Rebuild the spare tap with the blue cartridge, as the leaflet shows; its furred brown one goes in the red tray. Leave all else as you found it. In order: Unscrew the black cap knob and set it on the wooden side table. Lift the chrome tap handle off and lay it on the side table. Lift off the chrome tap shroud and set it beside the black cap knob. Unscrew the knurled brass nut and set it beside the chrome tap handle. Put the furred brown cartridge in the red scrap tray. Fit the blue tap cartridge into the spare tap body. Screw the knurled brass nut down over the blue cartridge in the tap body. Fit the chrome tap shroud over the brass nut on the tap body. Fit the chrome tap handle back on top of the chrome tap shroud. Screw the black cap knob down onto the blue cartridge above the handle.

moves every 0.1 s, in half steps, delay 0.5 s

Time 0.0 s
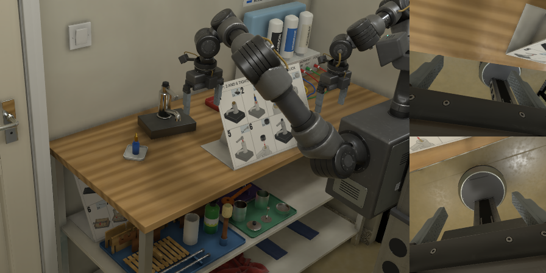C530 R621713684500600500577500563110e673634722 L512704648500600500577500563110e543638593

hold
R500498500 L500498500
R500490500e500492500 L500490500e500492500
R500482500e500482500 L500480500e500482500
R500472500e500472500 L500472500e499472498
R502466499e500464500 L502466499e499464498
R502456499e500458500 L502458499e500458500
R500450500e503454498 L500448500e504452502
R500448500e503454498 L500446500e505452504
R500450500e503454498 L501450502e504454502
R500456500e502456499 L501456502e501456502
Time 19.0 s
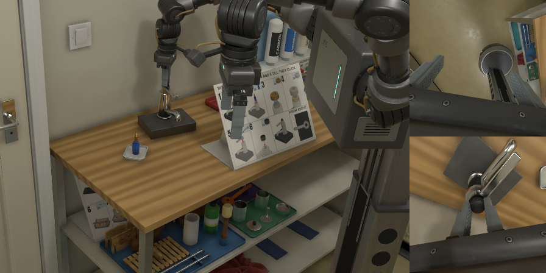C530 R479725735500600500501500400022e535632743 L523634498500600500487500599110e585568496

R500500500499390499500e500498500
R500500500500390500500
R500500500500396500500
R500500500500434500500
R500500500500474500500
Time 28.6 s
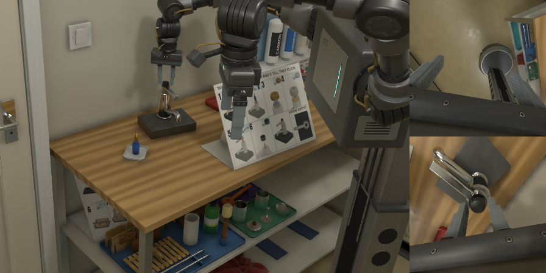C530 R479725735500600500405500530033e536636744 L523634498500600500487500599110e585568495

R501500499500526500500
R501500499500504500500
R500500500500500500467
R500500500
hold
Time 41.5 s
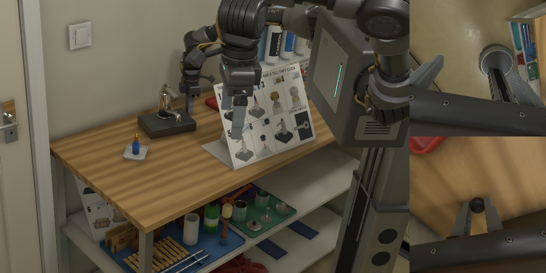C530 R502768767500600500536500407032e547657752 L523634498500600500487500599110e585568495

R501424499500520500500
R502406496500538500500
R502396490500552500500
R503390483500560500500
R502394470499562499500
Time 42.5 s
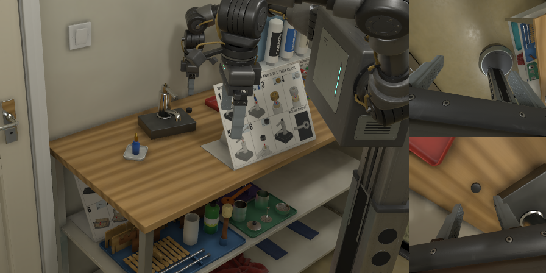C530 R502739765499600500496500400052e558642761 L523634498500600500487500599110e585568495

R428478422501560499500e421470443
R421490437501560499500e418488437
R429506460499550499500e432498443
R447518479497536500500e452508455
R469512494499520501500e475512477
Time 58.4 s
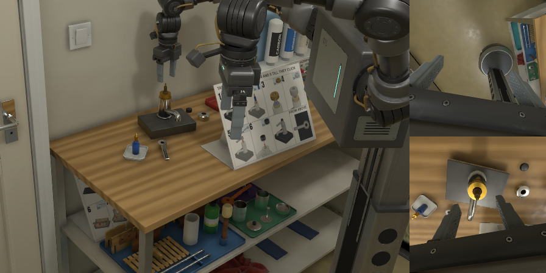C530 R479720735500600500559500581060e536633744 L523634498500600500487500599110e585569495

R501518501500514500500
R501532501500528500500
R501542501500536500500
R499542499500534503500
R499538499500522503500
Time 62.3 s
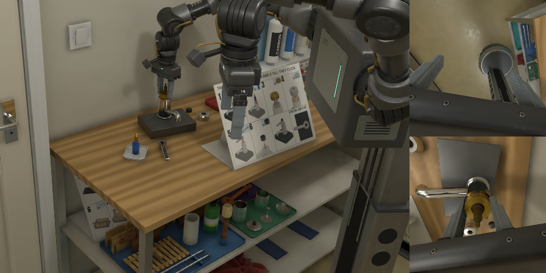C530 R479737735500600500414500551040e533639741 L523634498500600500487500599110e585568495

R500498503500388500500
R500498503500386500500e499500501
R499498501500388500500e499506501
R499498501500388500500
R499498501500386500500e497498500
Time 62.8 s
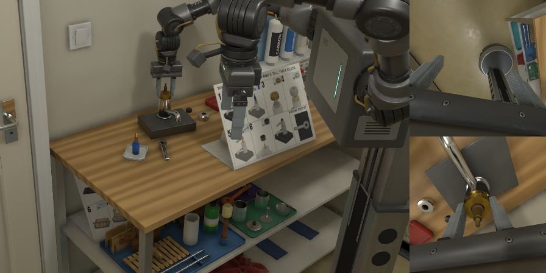C530 R479737735500600500411500454040e533638741 L523634498500600500487500599110e585568495

R499498501501386501500
R499498501500388500500e499500501
R499498501500388500500
R499498501500388500500e499500501
R500498500500388500500
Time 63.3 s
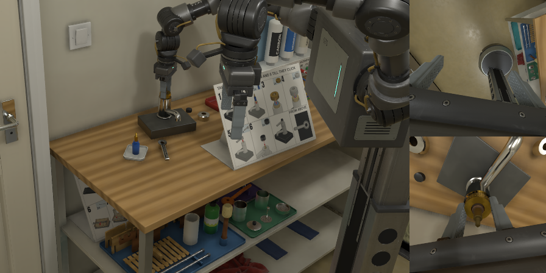C530 R479737735500600500493500400040e533639741 L523634498500600500487500599110e585569495

R500498500500386500500e500498500
R500498500500386500500
R500498500500394500500
R500498500500432500500
hold
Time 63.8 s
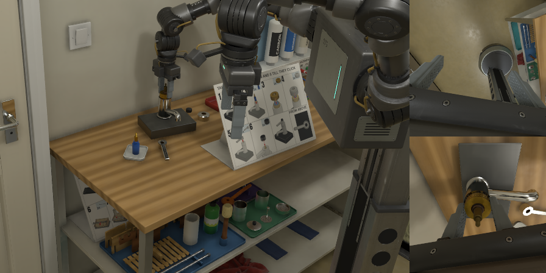C530 R479737736500600500581500441040e533638741 L523634498500600500487500599110e585569496

R500498500500496500500
hold
R500498500500500500512
hold
hold
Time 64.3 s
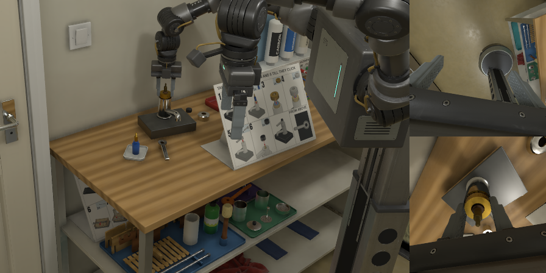C530 R479737736500600500600500508040e532636740 L523634498500600500487500599110e585568495

hold
R501502499500506500500
R501502499500544500500
R500500500500586500500
R500498500500610500500
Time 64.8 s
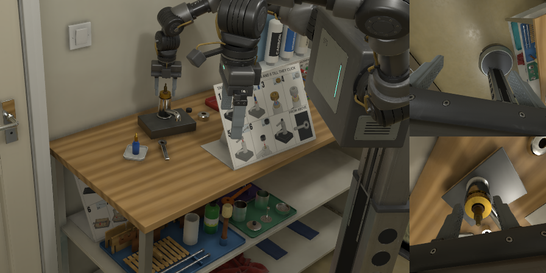C530 R479737736500600500600500508052e532636740 L523634498500600500487500599110e585568495

R500500500500614500500
R500500500500614500500
R500500500500614500500
R500500500501612501500
R500500500501614501500
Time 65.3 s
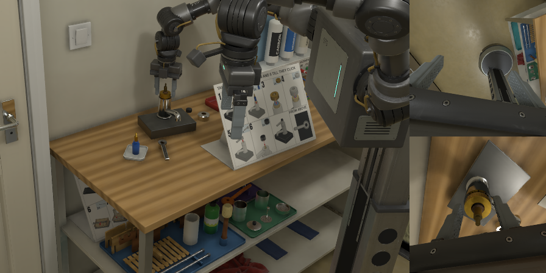C530 R479737735500600500591500459052e533639741 L523634498500600500487500599110e585568495

R503500500500612500500
R501500501500612500500
R500498500500612500500
R500500500500612500500e500506500
R500500500500614500500e503498500
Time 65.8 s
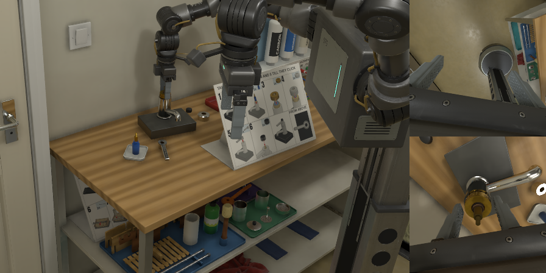C530 R478737735500600500512500401052e534644742 L523634498500600500487500599110e585568495

R499500499500612500500
R501498499500614500500e501500501
R501500499500614500500
R500500500500612500500e496496498
R500500500500614500500
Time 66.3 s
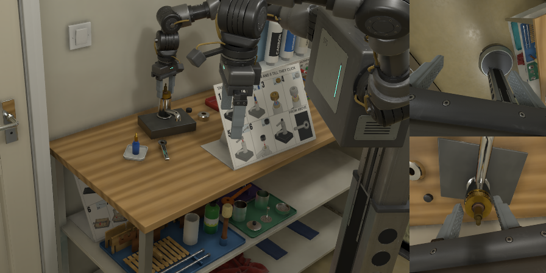C530 R479737736500600500423500437052e535646743 L523634498500600500487500599110e585568495

R499498499501612501500e497492500
R503502500501614499500
R500498500500614500500e500502500
R501500501500606500500e500498500
R500498500500570500500
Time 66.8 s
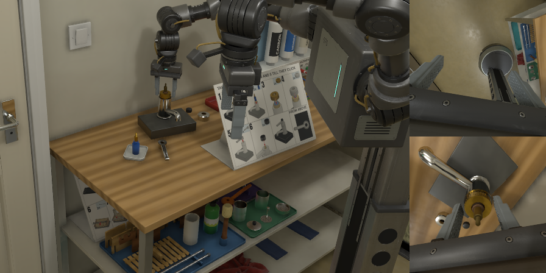C530 R478737735500600500405500532052e535646743 L523634498500600500487500599110e585568495

hold
R500500500
R500500500500500500460
R500500500500500500460
R500500500500500500460
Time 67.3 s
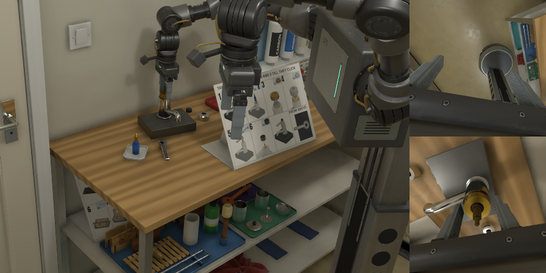C530 R479737736500600500467500594052e535646743 L523634498500600500487500599110e585568495

R501500501500500500460
R501500501500500500490
R501500501500500500490
R501500501500492500490
R501500501500452500500
R501500501500410500500
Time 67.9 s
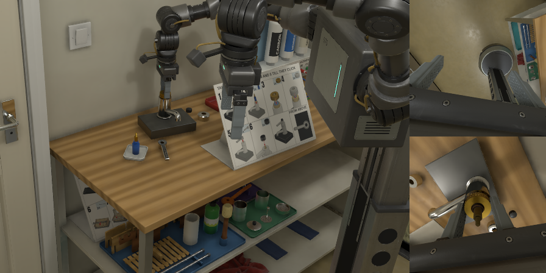C530 R479737735500600500468500595041e535646743 L523634498500600500487500599110e585568495

R501500501500390500500
R501500501500384500500e496480498
R501500501500382500500
R501500501500384500500
R501500501500386500500
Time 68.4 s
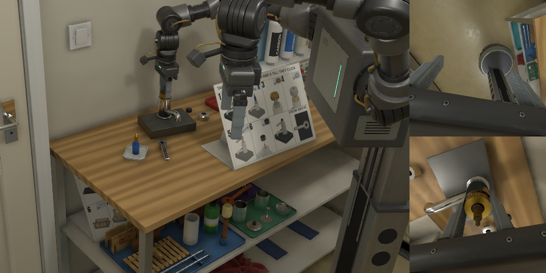C530 R479737735500600500440500580041e535645743 L523634498500600500487500599110e585568495

R500500503500384500500
R500500503500384500500
R500500503500384500500
R499500501500384500500
R499500501500384500500e497498497
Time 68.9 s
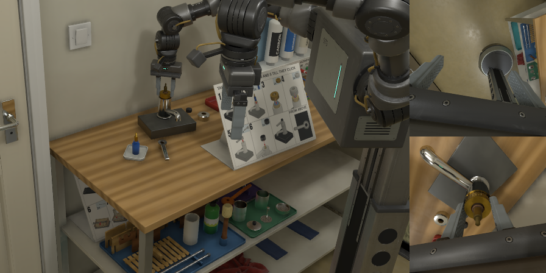C530 R479737735500600500401500489041e534641742 L523634498500600500487500599110e585568495

R499500501500384500500
R499500501500384500500e499500501
R499500501500384500500e501502501 Le500502503
R499500501500384500500
R500500500500384500500e499500501
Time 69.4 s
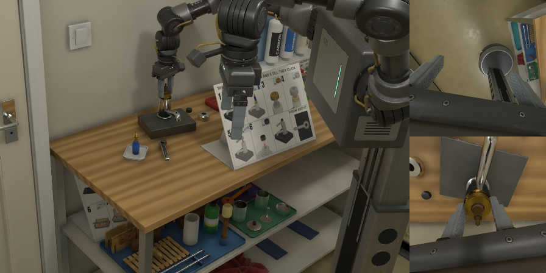C530 R479737735500600500460500408041e533638741 L523634498500600500487500599110e585568495

R500500500500384500500
R500500500500384500500e500502503
R500500500500384500500
R500500500500382500500
R500500500500390500500
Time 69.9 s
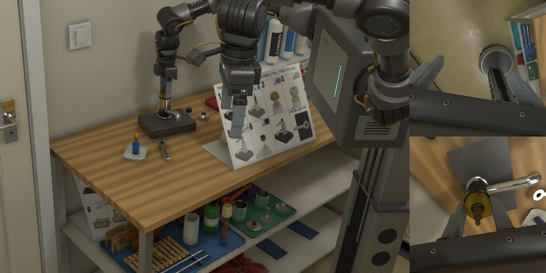C530 R479736735500600500559500419041e533638741 L523634498500600500487500599110e585568495

R500500500500430500500
hold
hold
hold
R500500500500500500511
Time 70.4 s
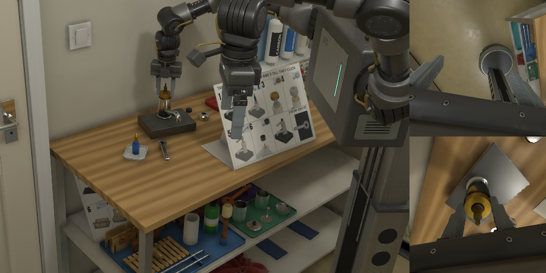C530 R479736736500600500600500508041e532636741 L523634498500600500487500599110e585568495

hold
hold
hold
R500500500500526500500
R500500500500570500500
R500500500500602500500
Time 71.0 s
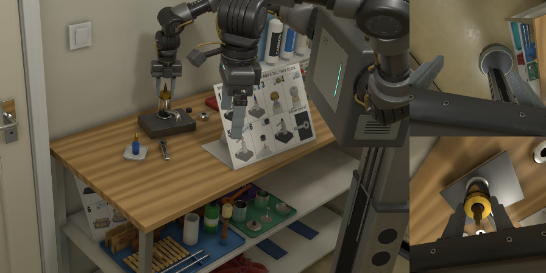C530 R479736736500600500598500520050e532636740 L523634498500600500487500599110e585568495

R501500501500614500500
R501500501500616500500
R501500499499616501500
R499498499501616501500
R500500500500616500500
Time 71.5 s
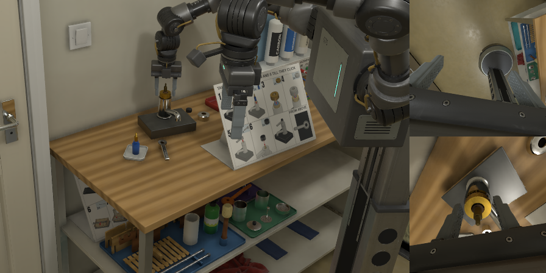C530 R479736735500600500599500489052e533638741 L523634498500600500487500599110e585568495

R500500500500614500500
R500500500500616500500
R500500500500616500500
R501500501500618500500e503508503
R500500500500614500500
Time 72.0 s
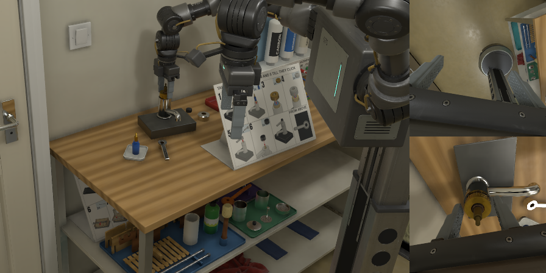C530 R479736736500600500541500409052e534643742 L523634498500600500487500599110e585568495

R501498499500614500500e501500501
R501498499500616500500
R500500500500616500500e500498500
R500502500500616500500e496494498
R499498499500616500500
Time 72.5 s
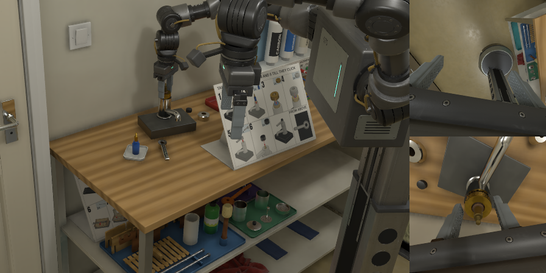C530 R479737736500600500441500419052e535646743 L523634498500600500487500599110e585569496

R501500499500616500500e497500500
R501500501500616500500
R500498500500614500500e500498500
R500500500500616500500e496494498
R499500499500592500500
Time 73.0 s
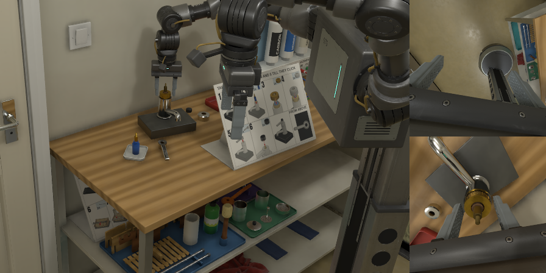C530 R479736736500600500401500510052e535646743 L523634498500600500487500599110e585568495

R500500500500548500500
hold
hold
R501500499500498500460
R501500499500500500460
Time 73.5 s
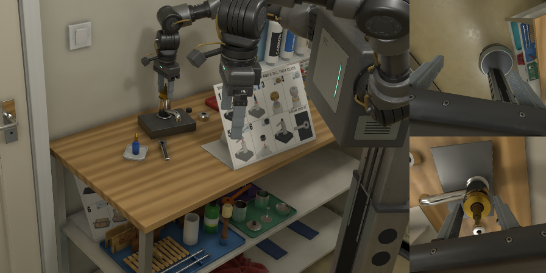C530 R479736735500600500463500593052e535646743 L523634498500600500487500599110e585568495

R500500500500500500460
R500500500500500500460
R500500500500500500490
R500500500500500500490
R500500500500474500490
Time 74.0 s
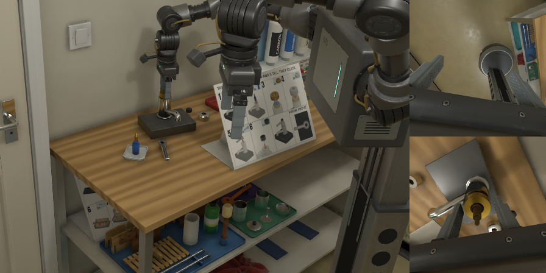C530 R479737735500600500468500595052e535646743 L523634498500600500487500599110e585568495

R500500500500430500500
R500500500500398500500
R500500500500386500500
R500500500500384500500e494480497
R500500500500384500500
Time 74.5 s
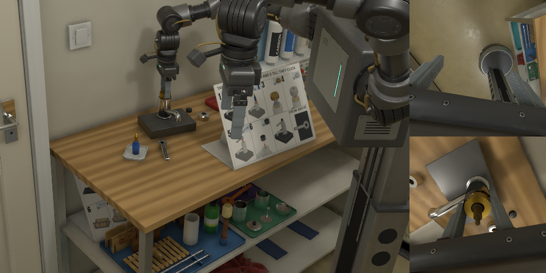C530 R479737735500600500462500593041e535646743 L523634498500600500487500599110e585568495

R500500500501384499500
R500500500501384499500
R500500500500386500500
R500500500500386500500
R500500500500384500500
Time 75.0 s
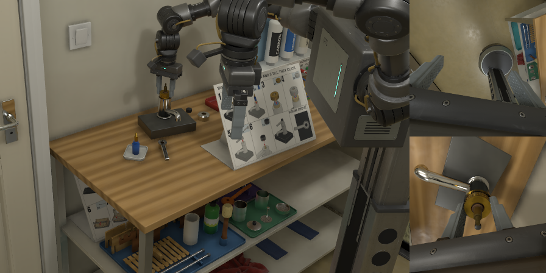C530 R479736735500600500402500520041e534642742 L523634498500600500487500599110e585568495

R500500500500382500500
R500500500501384499500e496498496
R500500500500384500500e501506501
R500500500500384500500
R500500500501384499500e496500498
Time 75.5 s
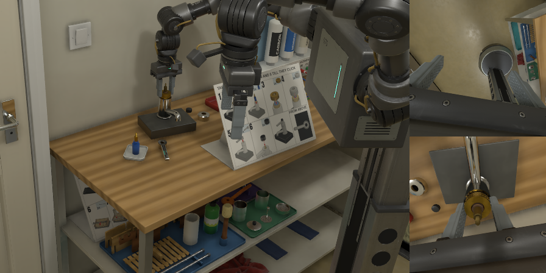C530 R479736735500600500433500425041e533638742 L523634498500600500487500599110e585568495

R500500500500384500500
R500500500500384500500e500504503
R500500500500384500500
R500500500500386500500e499502501
R500500500500386500500
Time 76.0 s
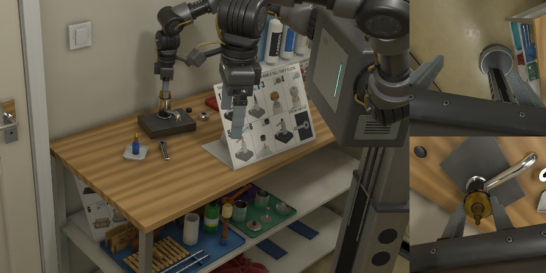C530 R479736735500600500531500405041e533638741 L523634498500600500487500599110e585568495

R500500500500384500500
R500500500500408500500
R500500500500452500500
hold
hold
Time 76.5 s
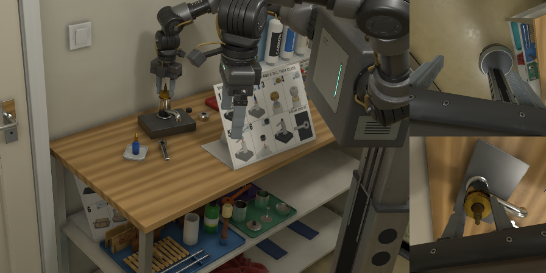C530 R479736735500600500598500479041e533638741 L523634498500600500487500599110e585568495

R500500500500500500511
hold
hold
hold
R500500500500508500500
R500500500500544500500
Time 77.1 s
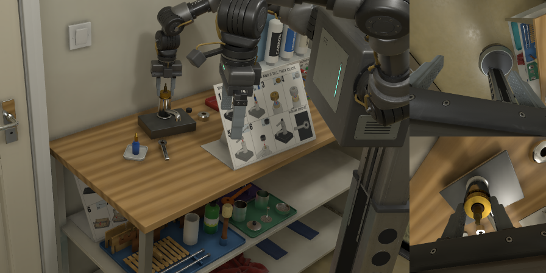C530 R479736735500600500598500520041e532636741 L523634498500600500487500599110e585568495

R501498501500586500500
R501498501500608500500
R501500501500612500500
R500500500500612500500
R500500500500612500500
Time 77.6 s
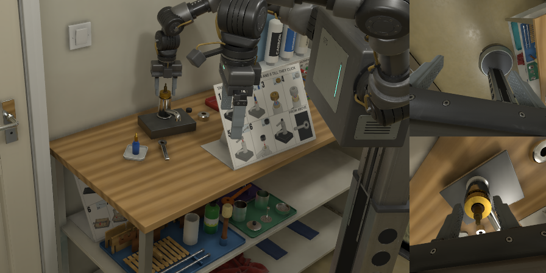C530 R479736735500600500599500515052e532637741 L523634498500600500487500599110e585568495

R500500500500610500500
R500500500500612500500
R501500499500612500500
R500500500500612500500
R500500500500614500500e499508501
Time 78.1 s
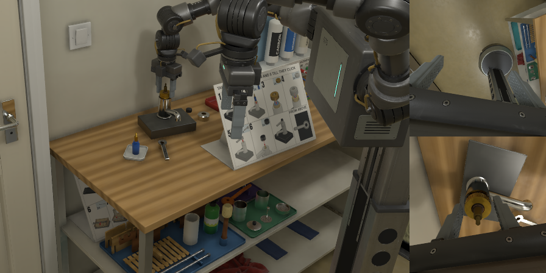C530 R479736736500600500569500428052e534641742 L523634498500600500487500599110e585568495

R500500500501612499500
R499498499501612499500e499502496
R500500500500612500500
R501500499501612501500e503500503
R503502500500610500500
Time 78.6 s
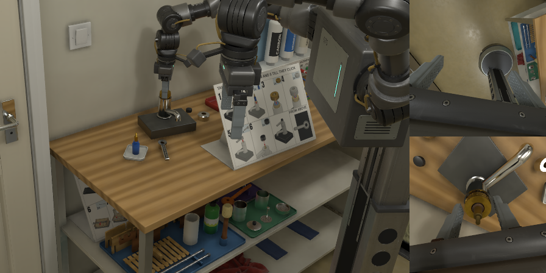C530 R479736736500600500476499403052e535645743 L523634498500600500487500599110e585568495

R499498499500610500500e497492497
R501500501500612500500
R499498499500612500500e499500499
R501500501500612500500e501502501
R500500500500610500500e500500500
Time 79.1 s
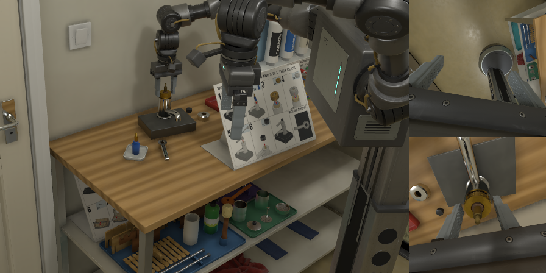C530 R479736735500600500405500469052e535646743 L523634498500600500487500599110e585568495

R503500500500604500500e499496501
R500498500500568500500
hold
hold
R500500500500500500460
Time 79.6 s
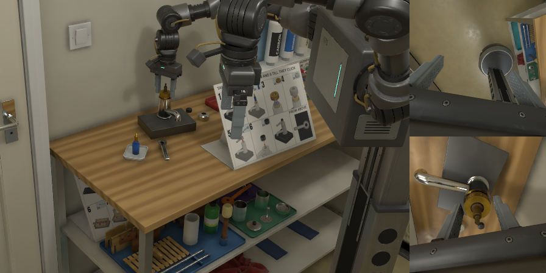C530 R479736736500600500423500563052e535646743 L523634498500600500487500599110e585569495

R500500500500500500460
R500500500500500500460
R500500500500498500460
R500500500500500500490
R500500500500500500490
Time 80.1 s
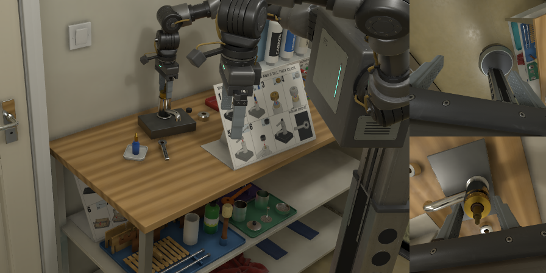C530 R479736736500600500454500589052e535645743 L523634498500600500487500599110e585568495

R500500500500492500490
R500500500500454500500
R500498500500414500500
R500498500500392500500
R500498500500388500500e494480497
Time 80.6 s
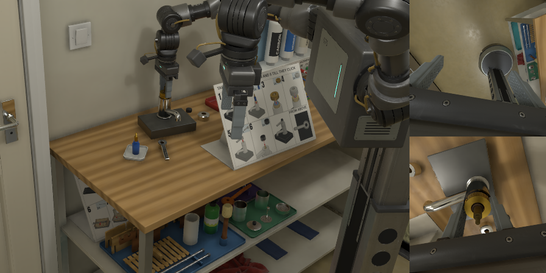C530 R479736735500600500453500588040e535645743 L523634498500600500487500599110e585568495

R500498500500390500500
R500498500500390500500
R500498500500388500500
R500496500500386500500
R500496500500388500500e494478497
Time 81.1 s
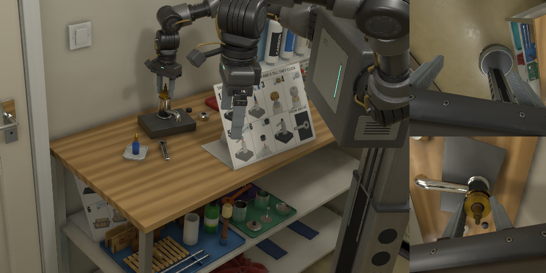C530 R479736735500600500407500536040e534643743 L523634498500600500487500599110e585568495

R500496500500390500500e496486498
R500496500500388500500
R500496500500388500500e500498497
R500496500500386500500
R500494500500388500500e500498500
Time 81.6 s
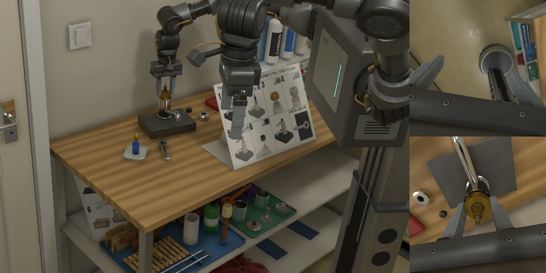C530 R479736735500600500419500441040e533639742 L523634498500600500487500599110e585568495

R500494500500390500500
R500494500500388500500e500500503
R500494500500388500500e500504503
R500494500500388500500
R500494500500390500500e499496499
